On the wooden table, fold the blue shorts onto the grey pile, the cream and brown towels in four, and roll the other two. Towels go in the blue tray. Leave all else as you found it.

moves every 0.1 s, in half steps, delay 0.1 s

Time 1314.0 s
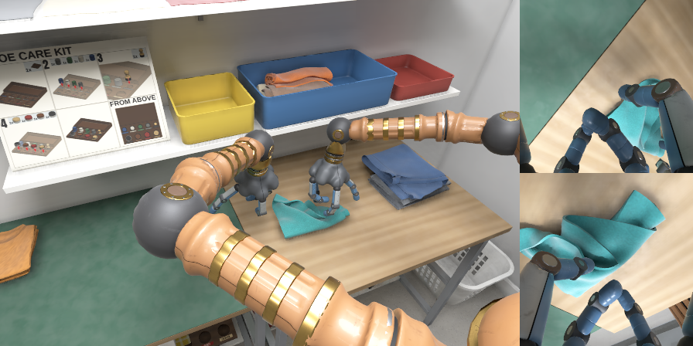C539 R556707457490598486533490406055t500463679i639500661m500537679r512500651e656612424 L499692445497597526468474591048t500538679i640500661m499470679r523500638e472592331

Rr488500510
Rr487500510
Rr487500509
Rr486500509
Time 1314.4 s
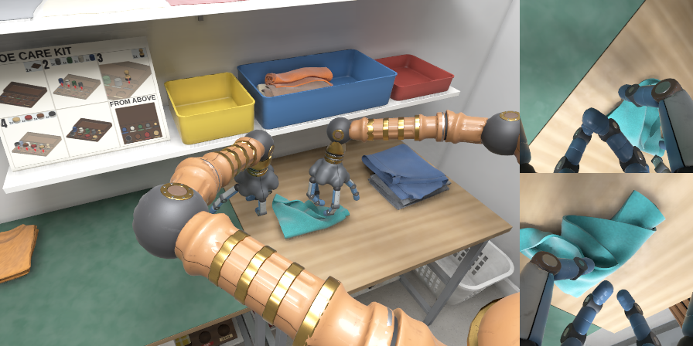C539 R556707457490598486533490406055t500463679i639500661m500537679r498500665e656612424 L499692445497596526468474591048t500538679i640500661m499470679r523500638e472592331

Rr486500508
Rr485500508
Rr485500507
Rr485500506
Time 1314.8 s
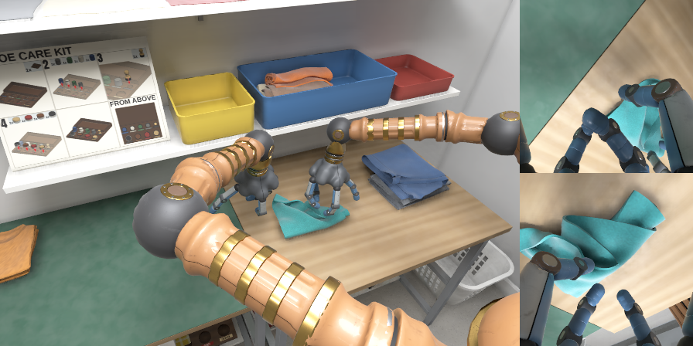C539 R556707457490598486533490406055t500463679i639500661m500537679r481500675e656612424 L499692445497596526468474591048t500538679i640500661m499470679r523500638e472592331

Rr484500505
R504498499r484500505
Rr484500504
Rr483500503
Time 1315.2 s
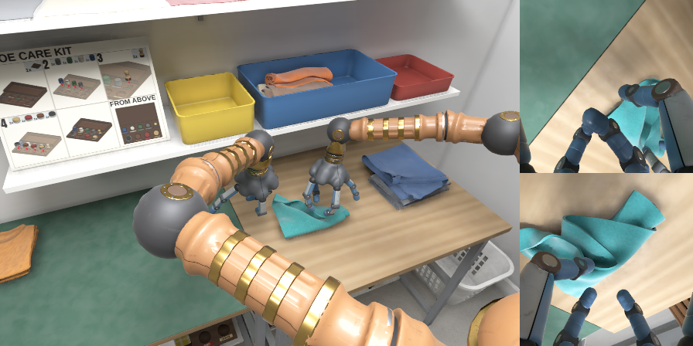C539 R557707457490598486533490406055t500463679i639500661m500537679r462500682e656612424 L499692445497596526468474591048t500538679i640500661m499470679r523500638e472592331

Rr483500503
Rr483500502
Rr483500501
Rr483500500
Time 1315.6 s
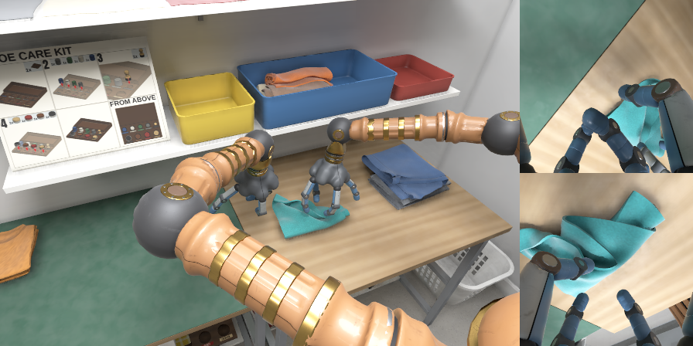C539 R557707457490598486533490406055t500463679i639500661m500537679r442500687e656612424 L499692445497596526468474591048t500538679i640500661m499470679r523500638e472592331

Rr483500499
Rr483500499
Rr483500498
Rt500503500m500495500r487500497
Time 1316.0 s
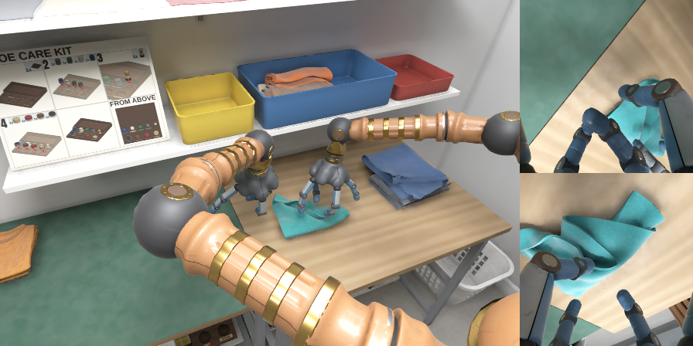C539 R557707457490598486533490406055t500463679i639500661m500537679r422500686e656612424 L499692445497596526468474591048t500538679i640500661m499470679r523500638e472592331

Rr483500496
Rt500502500r483500496
Rr483500495
Rr483500494
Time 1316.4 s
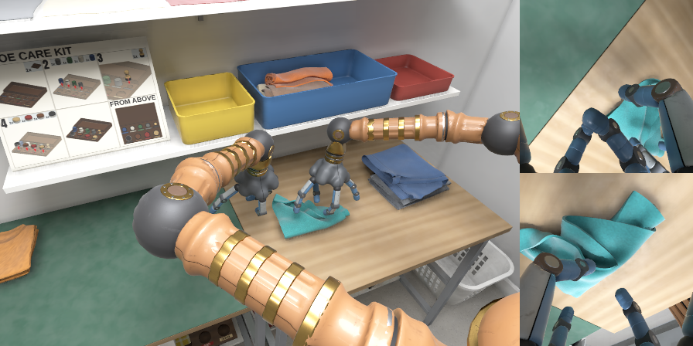C539 R557707457490598486533490406048t500465679i639500661m500533679r402500683e656612424 L499692445497596526468474591048t500538679i640500661m499470679r523500638e472592331

Rr484500494
Rr485500493
Rr487500493
Rr490500493
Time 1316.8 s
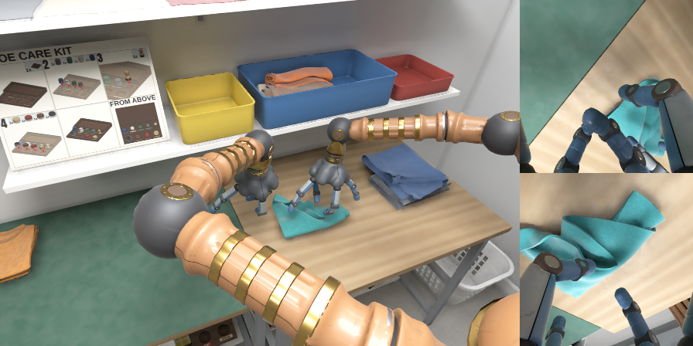C539 R557707457490598486533490406047t500465679i639500661m500532679r382500676e656612424 L499692445497596526468474591048t500538679i640500661m499470679r523500638e472592331

Rr489500493
Rr489500492
Rr488500491
Rr492500494
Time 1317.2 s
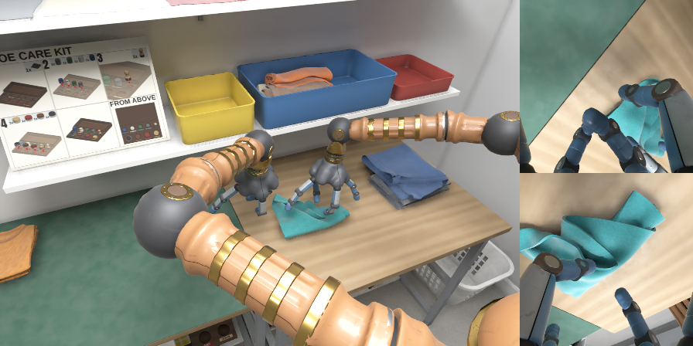C539 R557707457490598486533490406047t500465679i639500661m500532679r369500667e656612424 L499692445497596526468474591048t500538679i640500661m499470679r523500638e472592331

R503498500500506500500
R501502499500520500500
R503504497500528500500
R503504497500530500500
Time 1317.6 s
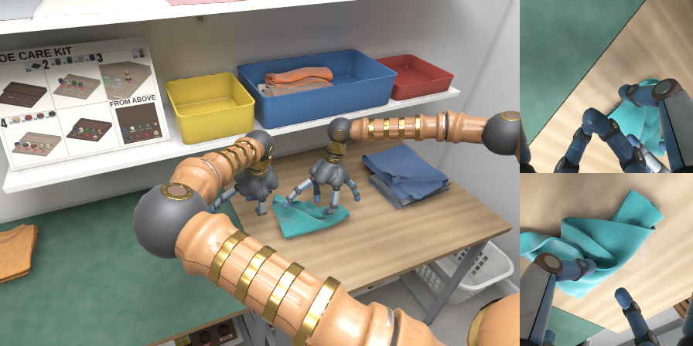C539 R557707457489598486526489404047t500465679i639500661m500532679r362500662e657612425 L499692445497596526468474591048t500538679i640500661m499470679r523500638e472592331

R501502499499532501500e500502500
R500502497499532501500
R500502497501532501500
R503504497500532500500
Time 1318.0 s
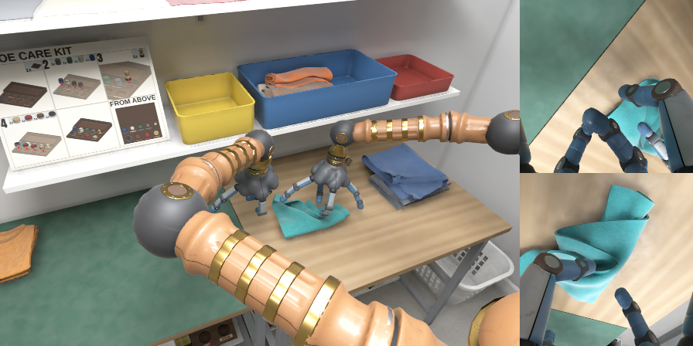C539 R556708457486598489502489401047t500465679i639500661m500532679r362500661e659612425 L499692445497596526468474591048t500538679i640500661m499470679r523500638e472592331

R504504499499530501500
R503504497499530501500e500498500
R503504497500532500500
R500502497500532500500
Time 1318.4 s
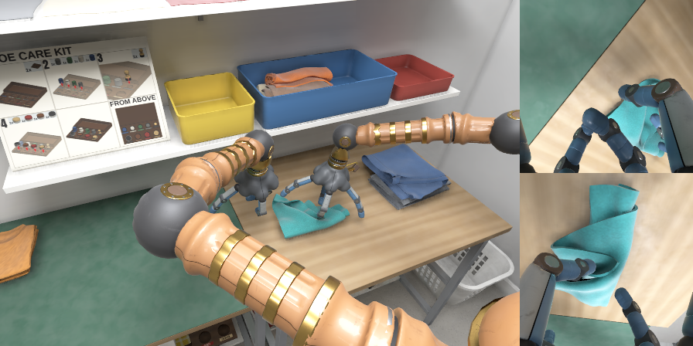C539 R556710457483598492477488403047t500465679i639500661m500532679r362500661e662611425 L499692445497597526468474591048t500538679i640500661m499470679r523500638e472592331

R500502497500530500500
R501502499500530500500
R501502499500524500500
R503500497500512500500
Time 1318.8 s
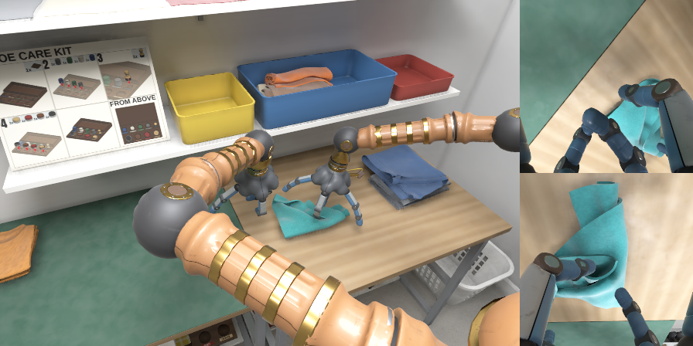C539 R556711457482598496454488412047t500465679i639500661m500532679r362500661e663610426 L499692445497596526468474591048t500538679i640500661m499470679r523500638e472592331

hold
hold
Rm500493500
hold
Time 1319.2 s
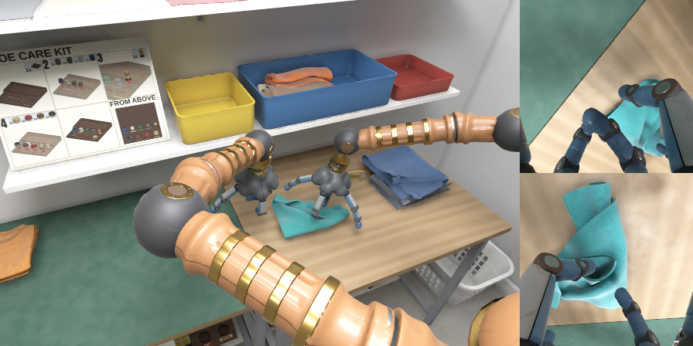C539 R556711457482598497449488415047t500465679i639500661m500532679r362500661e663610426 L499692445497596526468474591048t500538679i640500661m499470679r523500638e472592331

Rm500493500
Rm500493500
Rm500493500
Rm500493500
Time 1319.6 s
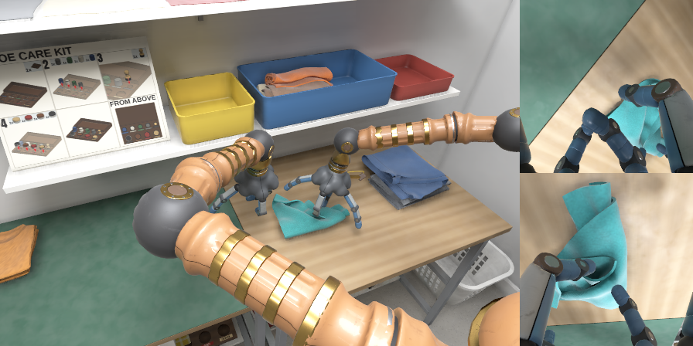C539 R556711457482598497450488414038t500465679i639500661m500523679r362500661e663610426 L499692445497596526468474591048t500538679i640500661m499470679r523500638e472592331

Rm500493499
hold
Rm500496500
hold
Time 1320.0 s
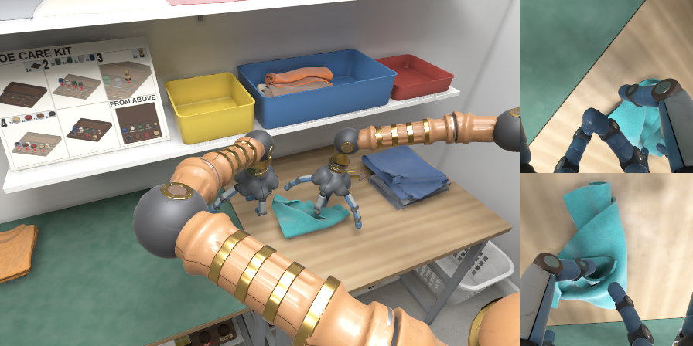C539 R556711457482598497450488414031t500465679i639500661m500516679r362500661e663610426 L499692445497596526468474591048t500538679i640500661m499470679r523500638e472592331

hold
R500502494
R499508490
R497510486
R497510486e489504497
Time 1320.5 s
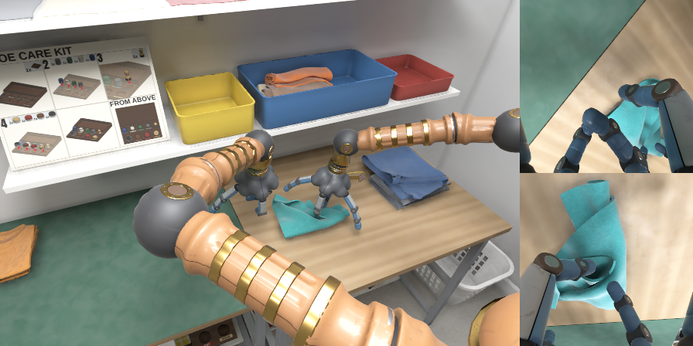C539 R555712456482598497450488414029t500465679i639500661m500515679r362500661e663611426 L499692445497596526468474591048t500538679i640500661m499470679r523500638e472592331

R500514489
R501520496
R503522500
R504520499
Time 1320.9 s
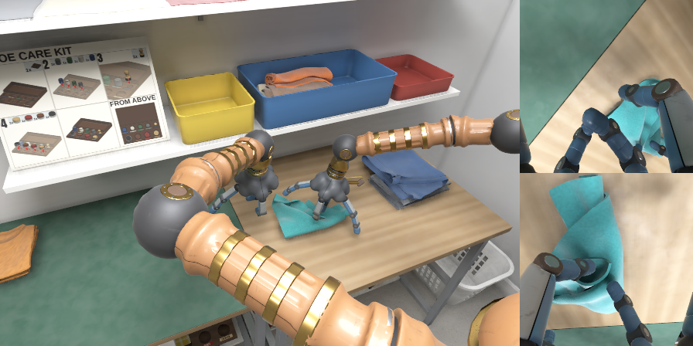C539 R555716454482598497450488414029t500465679i639500661m500515679r362500661e661612425 L499692445497596526468474591048t500538679i640500661m499470679r523500638e472592331

R503512497
hold
hold
hold
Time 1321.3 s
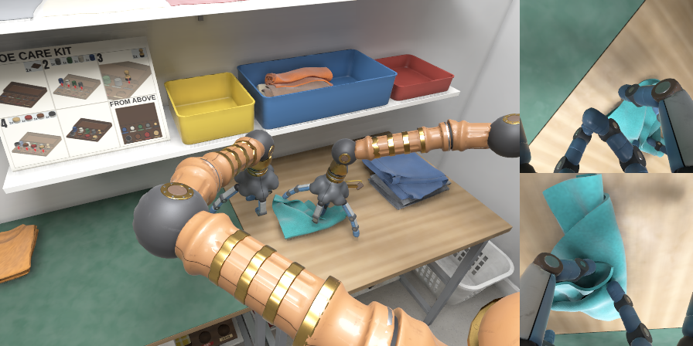C539 R555719454482598497450488414029t500465679i639500661m500515679r362500661e661614425 L499692445497596526468474591048t500538679i640500661m499470679r523500638e472592331

R503500500
R501504501
hold
hold
hold
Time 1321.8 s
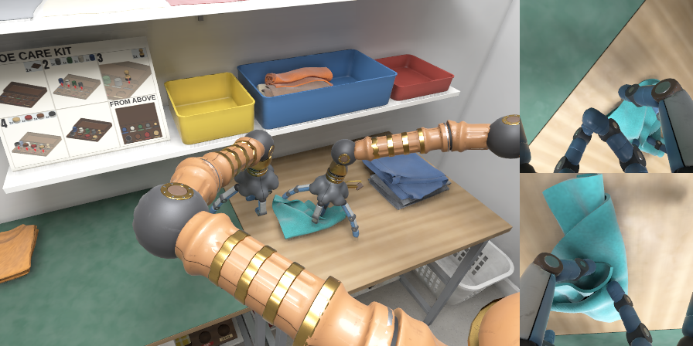C539 R555720455482598497450488414029t500465679i639500661m500515679r362500661e661615425 L499692445497597526468474591048t500538679i640500661m499470679r523500638e472592331

Rt500509502
hold
Rt500509502
Rt500513499
Rt500512498
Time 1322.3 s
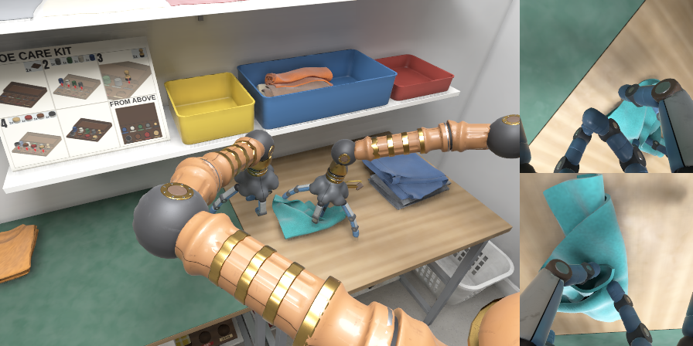C539 R555720455482598497450488414020t500475681i639500661m500515679r362500661e661615425 L499692445497596526468474591048t500538679i640500661m499470679r523500638e472592331

hold
hold
hold
hold
Rt500518491m500485491
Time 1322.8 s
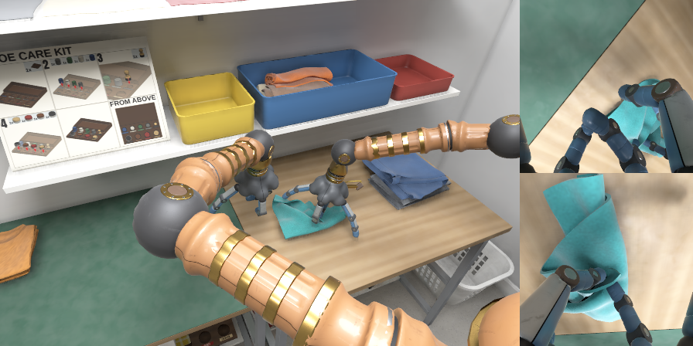C539 R555720455482598497450488414010t500485679i639500661m500515679r362500661e661615425 L499692445497596526468474591048t500538679i640500661m499470679r523500638e472592331

hold
Rm500485491
hold
hold
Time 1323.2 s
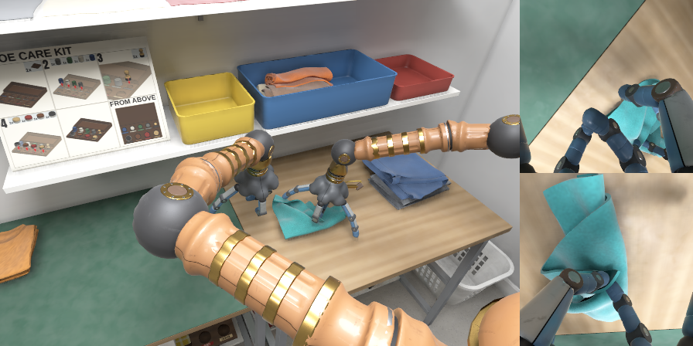C539 R555720455482598497450488414000t500492677i639500661m500512677r362500661e661615425 L499692445497596526468474591048t500538679i640500661m499470679r523500638e472592331

hold
hold
hold
hold
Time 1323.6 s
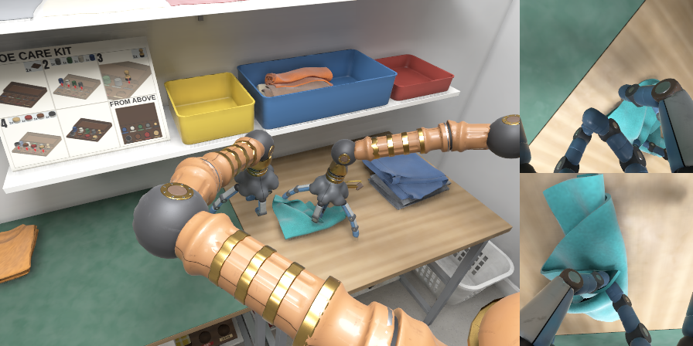C539 R555720455482598497450488414000t500492677i639500661m499512678r362500661e661615425 L499692445497596526468474591048t500538679i640500661m499470679r523500638e472592331

hold
hold
hold
hold
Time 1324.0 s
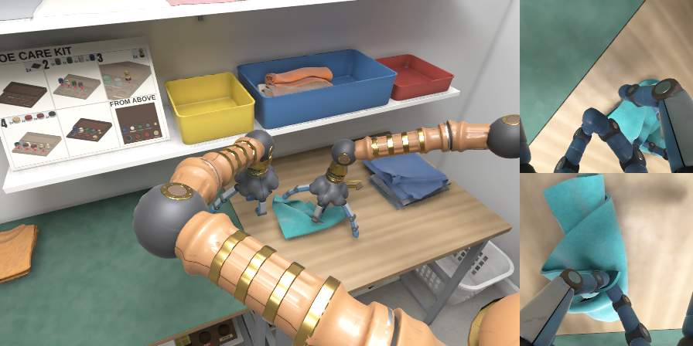C539 R555720455482598497450488414000t500492677i639500661m498512678r362500661e661615425 L499692445497596526468474591048t500538679i640500661m499470679r523500638e472592331

hold
hold
hold
hold
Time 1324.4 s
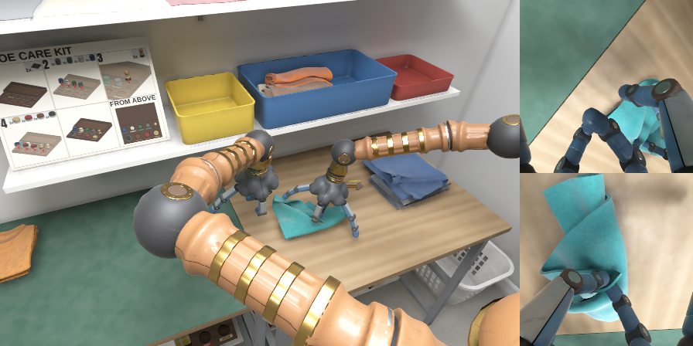C539 R555720455482598497450488414000t500492677i639500661m498512677r362500661e661615425 L499692445497596526468474591048t500538679i640500661m499470679r523500638e472592331

hold
hold
hold
hold
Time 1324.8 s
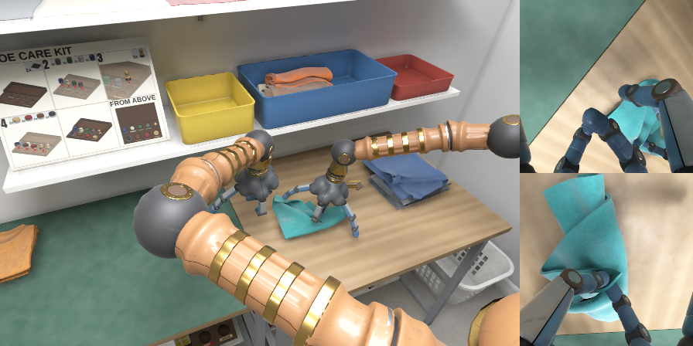C539 R555720455482598497450488414000t500492677i639500661m498512677r362500661e661615425 L499692445497596526468474591048t500538679i640500661m499470679r523500638e472592331

hold
hold
hold
hold
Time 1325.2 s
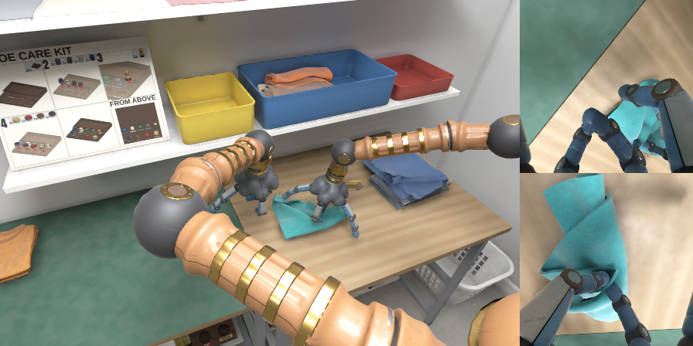C539 R555720455482598497450488414000t500492677i639500661m498511677r362500661e661615425 L499692445497596526468474591048t500538679i640500661m499470679r523500638e472592331

hold
hold
R506478506506492497500
R510458513511486494500
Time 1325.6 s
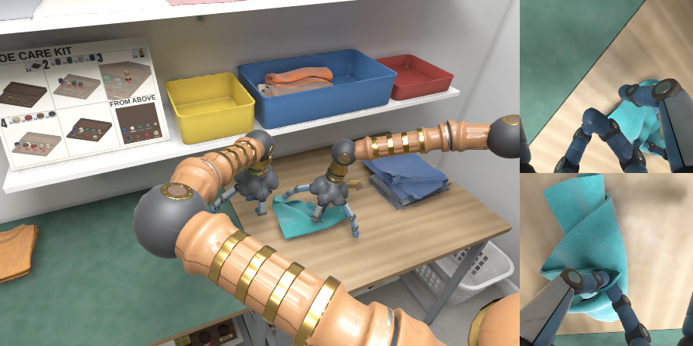C539 R555720455483598497450489414000t500492677i639500661m498511677r362500661e661615425 L499692445497597526468474591048t500538679i640500661m499470679r523500638e472592331

R511448514514482495500e491460503
R513452513514482495500e493458501
R511464520516480493500
R511476528516478493500
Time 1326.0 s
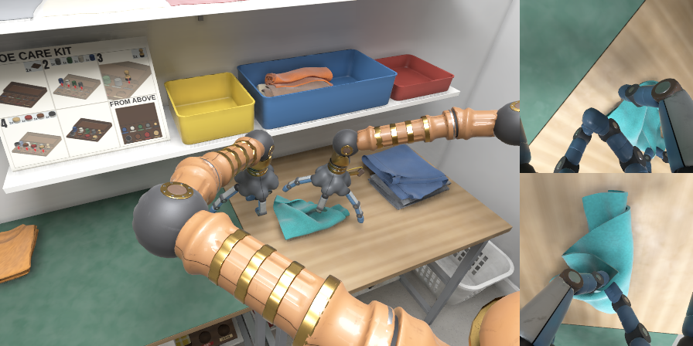C539 R557709459487599506462501407000t500492678i639500661m498511677r362500661e661605426 L499692445497597526468474591048t500538679i640500661m499470679r523500638e472591331

R511482528514478495500
R511478531517480495500
R512478530518480496500
R511478528516478496500
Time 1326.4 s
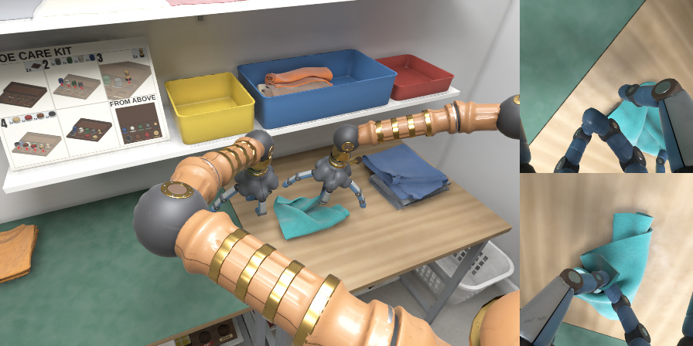C539 R559705466489598517479514403000t500492678i639500661m497511677r362500661e661601426 L499692445497597526468474591048t500538679i640500661m499470679r523500638e472591331

R511478528516478496500
R511480528518478496500e497486500
R511494534520480497500e501490499
R509504538520482500500e503502500
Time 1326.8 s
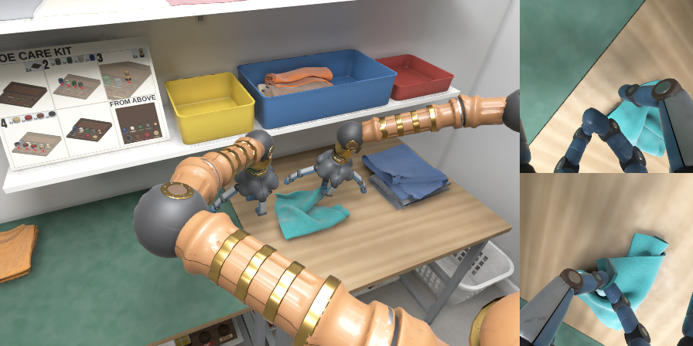C539 R561701474489596527497527404000t500491678i639500661m497511677r362500661e663596426 L499692445497596526468474591048t500538679i640500661m499470679r523500638e472592331

R509510538518482502500e504510501
R511512537518482502500
R512512538518482502500
R509510538521482502500
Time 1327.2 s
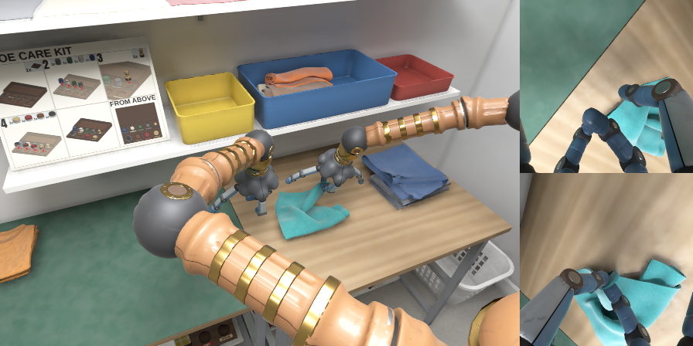C539 R562704483484591538510540409000t500491678i639500661m497511677r362500661e665596426 L499692445497596526468474591048t500538679i640500661m499470679r523500638e472592331

R509510538521482502500
R508510534518484502500
R507504521511490503500
hold
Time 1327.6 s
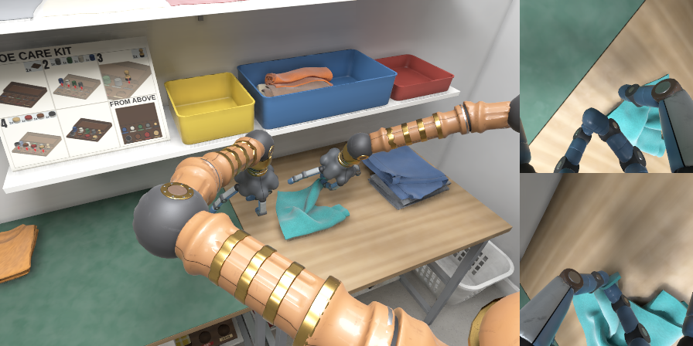C539 R563706492478585548521552417000t500491678i639500661m497511677r362500661e667599427 L499692445497596526468474591048t500538679i640500661m499470679r523500638e472592331

hold
hold
hold
hold
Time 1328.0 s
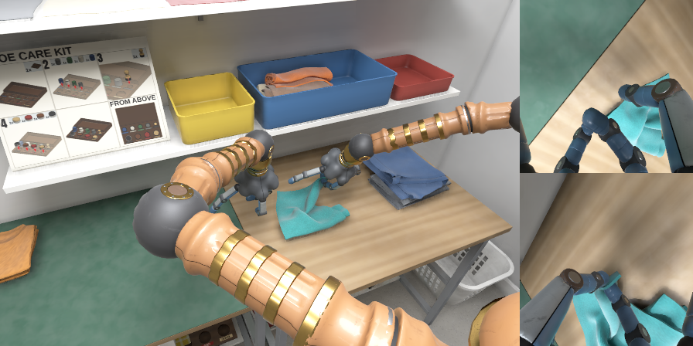C539 R563706492477584548521553418000t500492678i639500661m497511677r362500661e668599427 L499692445497596526468474591048t500538679i640500661m499470679r523500638e472592331

hold
hold
hold
hold
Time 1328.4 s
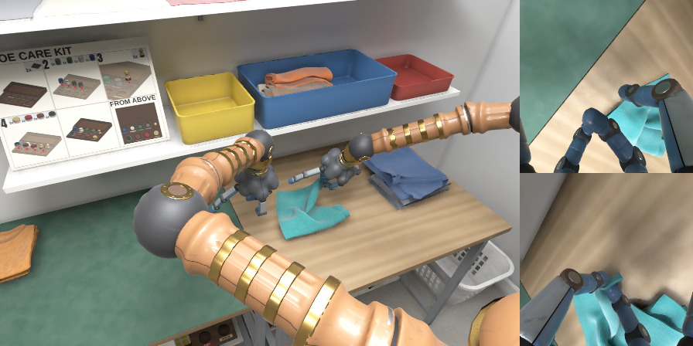C539 R563706492477584548521553418000t500492678i639500661m497511677r362500661e668599427 L499692445497596526468474591048t500538679i640500661m499470679r523500638e472592331

hold
hold
hold
hold
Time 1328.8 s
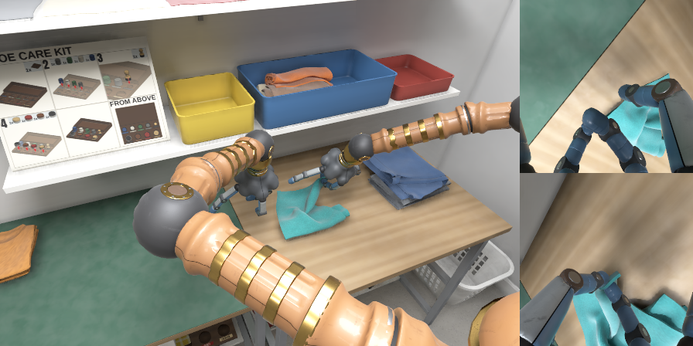C539 R563706492477584548521553418000t500492678i639500661m498511677r362500661e668599427 L499692445497596526468474591048t500538679i640500661m499470679r523500638e472592331

hold
hold
hold
hold
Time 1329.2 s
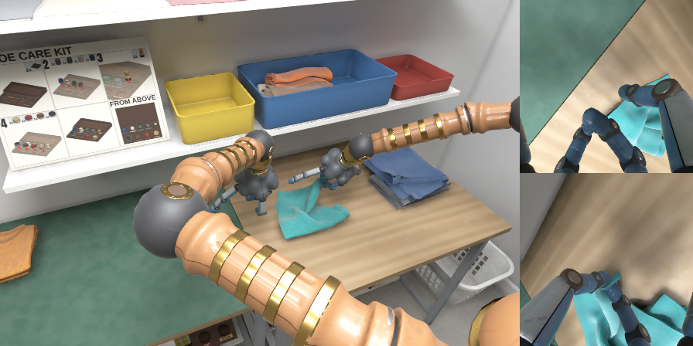C539 R563706492477584548521553418000t500492678i639500661m498511677r362500661e668599427 L499692445497597526468474591048t500538679i640500661m499470679r523500638e472592331

hold
hold
hold
hold
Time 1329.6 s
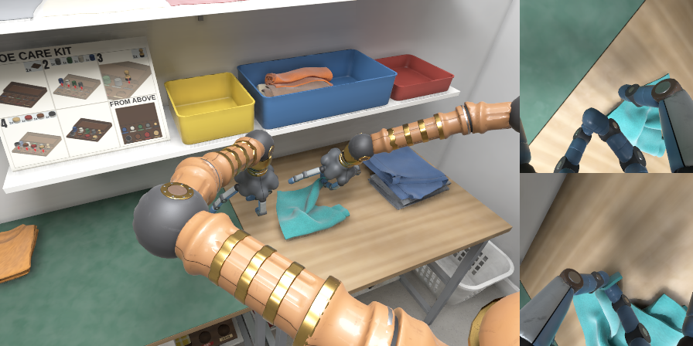C539 R563706492477584548521553418000t500492677i639500661m498511677r362500661e668599427 L499692445497596526468474591048t500538679i640500661m499470679r523500638e472592331

hold
hold
hold
hold
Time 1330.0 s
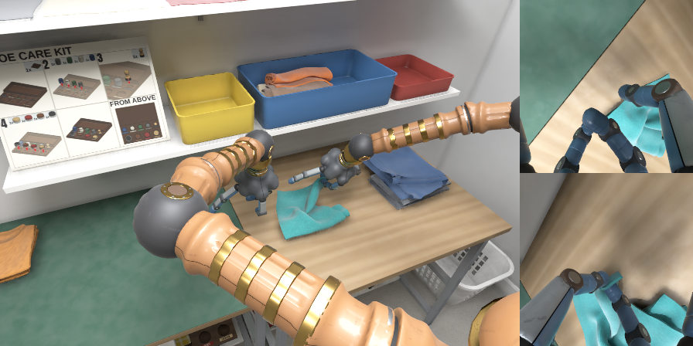C539 R563706492477584548521553418000t500492678i639500661m498511677r362500661e668599427 L499692445497596526468474591048t500538679i640500661m499470679r523500638e472592331

hold
hold
hold
hold
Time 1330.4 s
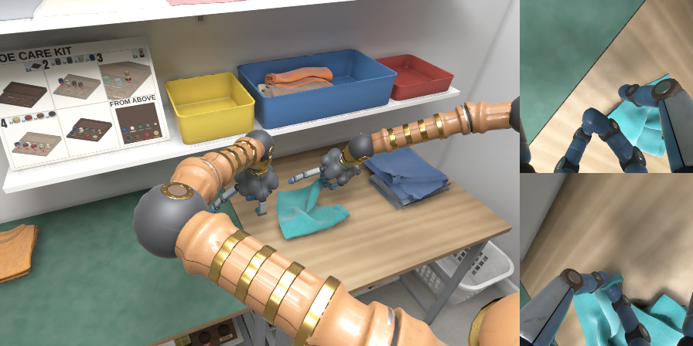C539 R563706492477584548521553418000t500492677i639500661m498511677r362500661e668599427 L499692445497596526468474591048t500538679i640500661m499470679r523500638e472592331

hold
hold
hold
hold
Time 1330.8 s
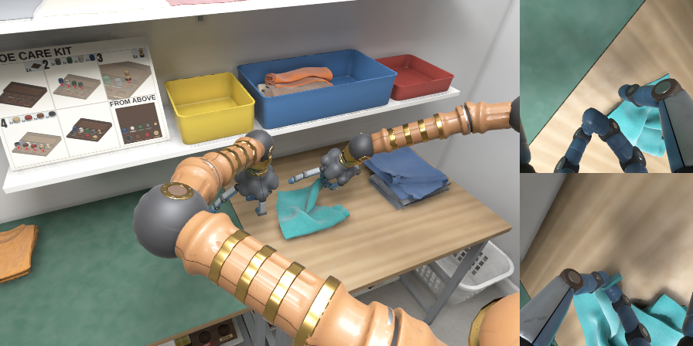C539 R563706492477584548521553418000t500492678i639500661m498511677r362500661e668599427 L499692445497596526468474591048t500538679i640500661m499470679r523500638e472592331

hold
hold
hold
R510500513506498500500
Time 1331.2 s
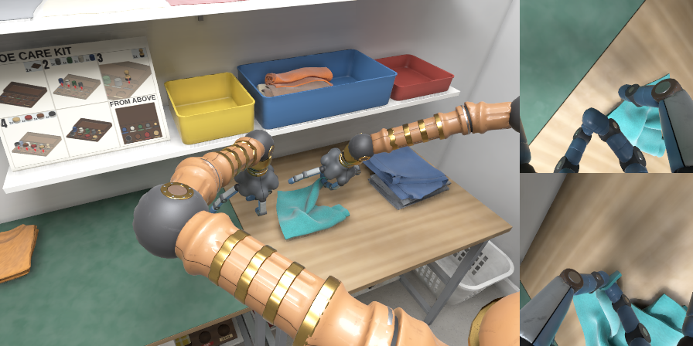C539 R563706492477584548521553418000t500492678i639500661m498511677r362500661e668599427 L499692445497596526468474591048t500538679i640500661m499470679r523500638e472592331

R517502526511494503500e504510501
R521504530511494503500e510510504
R521502530511494503500e510514502
R521502530514492503500
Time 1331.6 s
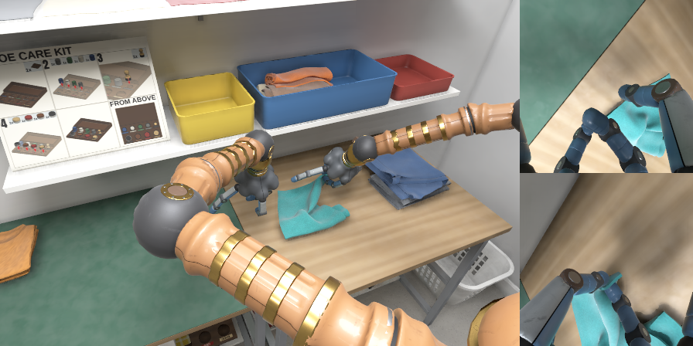C539 R566707498474581553524559423000t500492678i639500661m498511677r362500661e670599427 L499692445497596526468474591048t500538679i640500661m499470679r523500638e472592331

R519506529514494503500
R517514528511496503500
R514518531508498503500
R514520531508500503500
